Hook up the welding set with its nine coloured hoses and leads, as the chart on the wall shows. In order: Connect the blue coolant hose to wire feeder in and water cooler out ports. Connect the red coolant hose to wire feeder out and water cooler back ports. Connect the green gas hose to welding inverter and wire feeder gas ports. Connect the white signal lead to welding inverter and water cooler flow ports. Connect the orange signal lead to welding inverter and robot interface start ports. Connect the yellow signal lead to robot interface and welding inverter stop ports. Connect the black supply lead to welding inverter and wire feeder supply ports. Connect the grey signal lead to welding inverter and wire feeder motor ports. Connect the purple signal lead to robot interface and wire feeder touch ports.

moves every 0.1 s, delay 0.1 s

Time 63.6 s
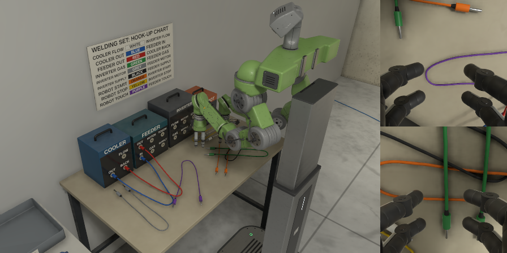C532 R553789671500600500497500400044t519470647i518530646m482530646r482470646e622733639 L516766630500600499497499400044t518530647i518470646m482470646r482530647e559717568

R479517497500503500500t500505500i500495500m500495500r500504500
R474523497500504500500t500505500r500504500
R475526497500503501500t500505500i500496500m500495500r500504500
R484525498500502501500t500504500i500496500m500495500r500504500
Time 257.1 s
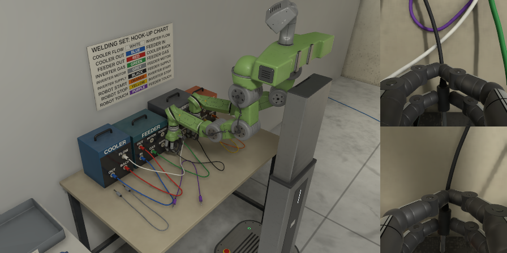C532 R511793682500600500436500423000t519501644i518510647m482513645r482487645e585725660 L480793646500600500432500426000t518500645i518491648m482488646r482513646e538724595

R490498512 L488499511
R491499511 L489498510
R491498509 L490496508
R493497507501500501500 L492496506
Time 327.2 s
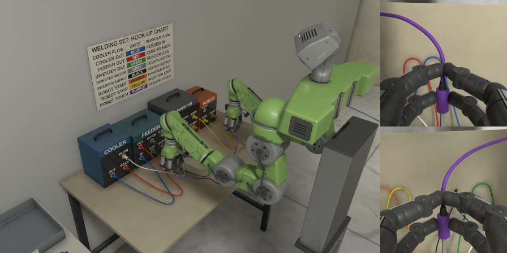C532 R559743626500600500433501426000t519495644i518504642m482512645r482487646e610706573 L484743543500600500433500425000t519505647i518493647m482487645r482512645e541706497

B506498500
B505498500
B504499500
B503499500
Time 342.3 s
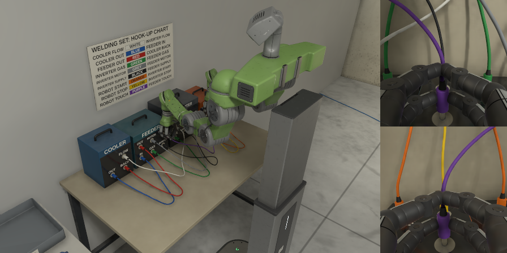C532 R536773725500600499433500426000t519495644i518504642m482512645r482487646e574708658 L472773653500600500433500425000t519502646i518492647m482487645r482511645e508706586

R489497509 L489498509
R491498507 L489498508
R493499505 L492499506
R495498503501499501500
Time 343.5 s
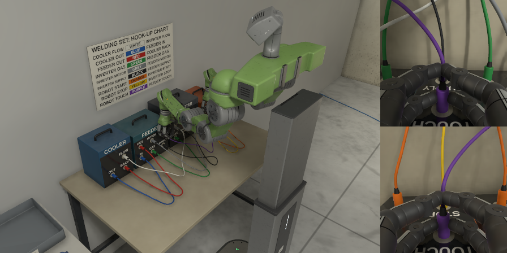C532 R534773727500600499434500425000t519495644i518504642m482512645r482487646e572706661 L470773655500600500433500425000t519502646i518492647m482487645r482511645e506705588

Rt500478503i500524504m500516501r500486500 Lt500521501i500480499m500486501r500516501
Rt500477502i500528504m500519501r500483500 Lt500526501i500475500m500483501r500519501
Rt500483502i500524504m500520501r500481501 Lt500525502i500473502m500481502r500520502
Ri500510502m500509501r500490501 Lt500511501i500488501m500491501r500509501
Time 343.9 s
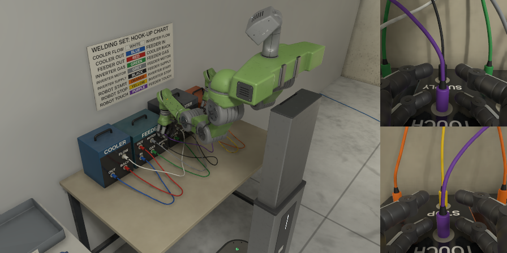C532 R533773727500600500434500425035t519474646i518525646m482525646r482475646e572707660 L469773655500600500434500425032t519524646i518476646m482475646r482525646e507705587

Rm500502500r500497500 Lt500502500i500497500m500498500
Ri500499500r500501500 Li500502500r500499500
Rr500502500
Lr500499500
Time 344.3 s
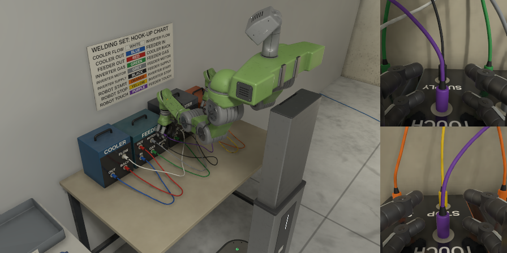C532 R534773727500600500434500425045t519470647i518530647m482530646r482469646e572707660 L470773655500600500434500425045t519530646i518469646m482469646r482531647e507705587

hold
R501497498 L501498498
R505489493 L505490494
R510481487 L510481487
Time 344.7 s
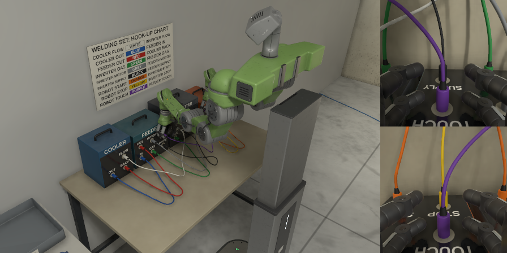C532 R534772727500600500434500425044t519470647i518530647m482530646r482470646e573707660 L470772655500600500434500425044t519530646i518470646m482470646r482530647e507705587

R513478477 L513478475
R514479466 L514480464
R513484454 L511485453
R511488446 L509489445
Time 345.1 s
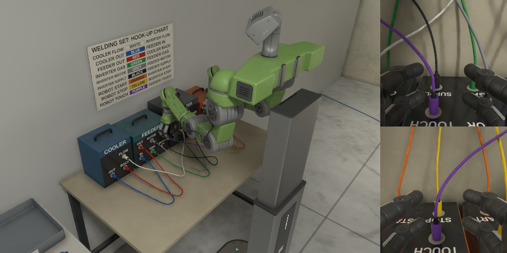C532 R539764716499600501434500425044t519470647i518530647m482530646r482470646e577710651 L475764644499600501434500425044t519530646i518470646m482470646r482530647e512708577

R510491444 L508492442
R509492446499500499500 L507492445
R508494457 L506494456
R506496471 L505496469
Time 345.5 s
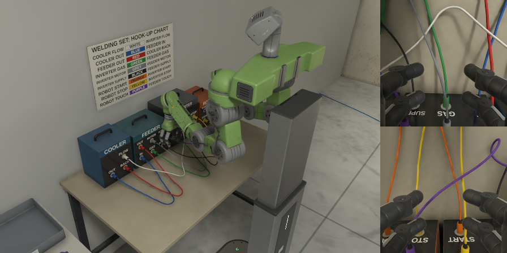C532 R543760693499600501434500425044t519470647i518530647m482530646r482470646e585716633 L478760620499600501434501425044t519530646i518470646m482470646r482530647e520712558

R503498485 L503498484
hold
hold
hold
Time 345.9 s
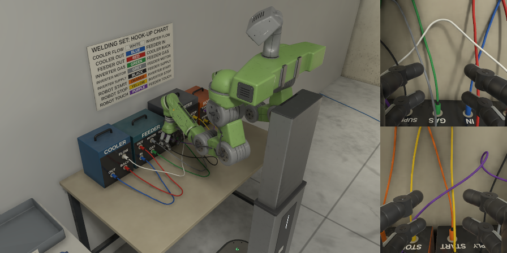C532 R544759688500600500434500425044t519470647i518530647m482530646r482470646e588716627 L479759615500600500434500425044t519530646i518470646m482470646r482530647e523712553

hold
hold
L501499498
hold
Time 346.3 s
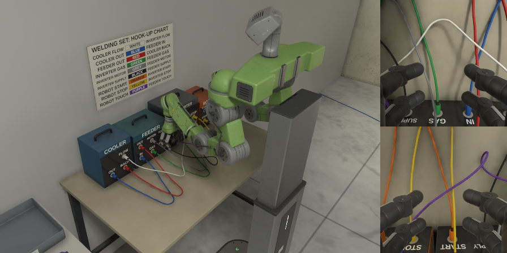C532 R544759688500600500434500425044t519470647i518530647m482530646r482470646e588716627 L479759615500600500434500425044t519530646i518470646m482470646r482530647e523712553

hold
hold
hold
hold
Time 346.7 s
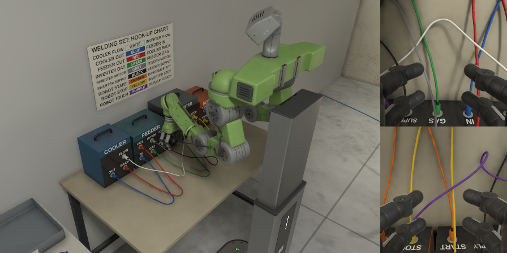C532 R544759688500600500434500425044t519470647i518530647m482530646r482470646e588716627 L479759615500600500434500425044t519530646i518470646m482470646r482530647e522712553

hold
hold
hold
hold
hold
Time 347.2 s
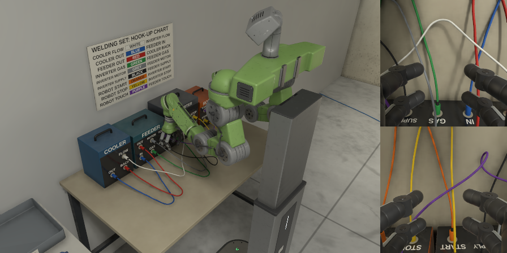C532 R544759688500600500434500425044t519470647i518530647m482530646r482470646e588716627 L479759615500600500434500425044t519530646i518470646m482470646r482530647e522712553

done
